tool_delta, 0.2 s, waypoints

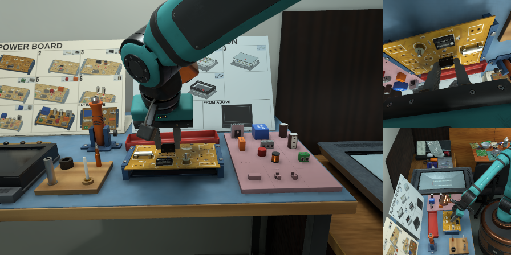R -57 229 567, 0 86 50, -100 0 0, 29. Camera 283, -1 33 94, 100 2 0

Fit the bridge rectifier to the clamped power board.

R500501501499499500492
